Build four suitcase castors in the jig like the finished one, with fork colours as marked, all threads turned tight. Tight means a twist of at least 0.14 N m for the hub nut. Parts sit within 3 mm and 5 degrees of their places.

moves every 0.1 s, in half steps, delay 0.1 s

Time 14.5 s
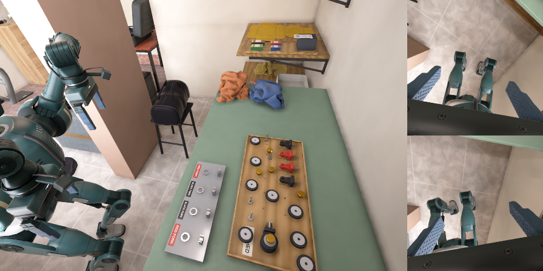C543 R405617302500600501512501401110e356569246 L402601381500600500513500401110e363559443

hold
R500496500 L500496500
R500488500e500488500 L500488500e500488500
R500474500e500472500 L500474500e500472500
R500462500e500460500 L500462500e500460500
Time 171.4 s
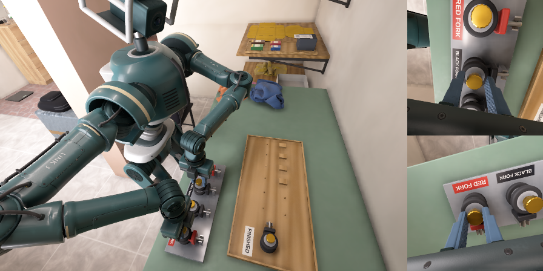C543 R475661306500600500545500590025e411576277 L488661350501600501598499480034e529595410

R501500498499614502500 L500500500501388498500
R501500498497614501500 L500500500500388500500
R500500500497616501500 L500500500500388500500
R500500500498616499500 L500500500500390500500
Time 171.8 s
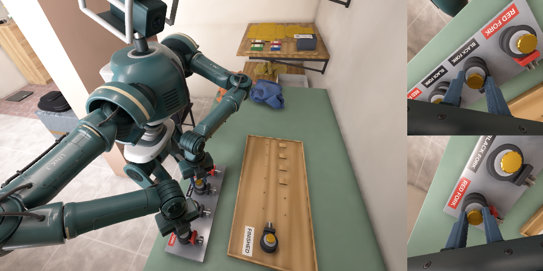C543 R476661306500600500592500538025e411578278 L488661350501600501588499548034e528597411

R500502500500614500500 L500500500501402498500
R500502500500612500500 L500500500501422498477e496516503
R500500500500600500500 L500500500500468500500
R500500500500578500510 L500500500500516500500
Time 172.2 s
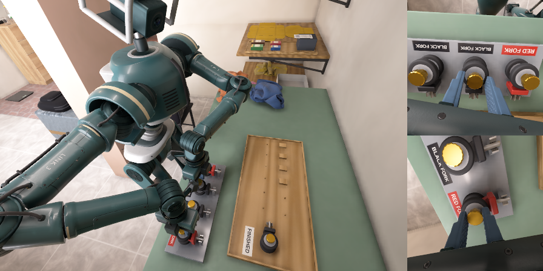C543 R476661306500600499587500451025e411577277 L488661350501600501534499594028e528601411

R500500500500534500500 L500500500500564500500
R500500500500486500500 L500502500500594500500
R500500500500436500500 L500502500500608500500
R500500500500402500500 L500502500500610500500
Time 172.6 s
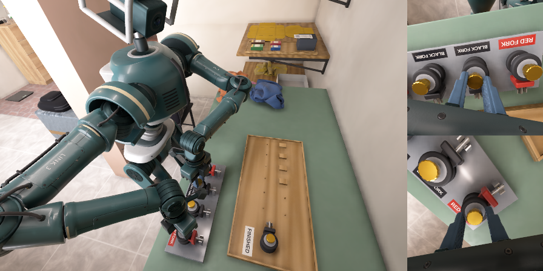C543 R475661306500600499577500436035e411577277 L488661350501600501567499574024e528599411

R500500500500388500500 L500502500500612500500
R500500500500386500500 L500502500500612500500
R500500500500386500500 L500502500500612500500
R500500500500386500500 L500502500500612500500
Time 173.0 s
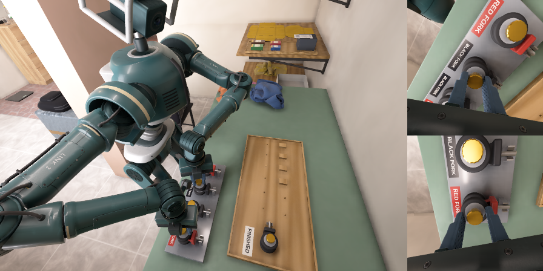C543 R476661306500600500600500504035e411577277 L488661350501600501600498504024e528595410

R500500500500386500500e500506500 L500502500500612500500
R500500500500386500500 L500502500500610500500
R500500500500386500500 L500502500500612500500
R498500499500386500500 L502502501500612500500
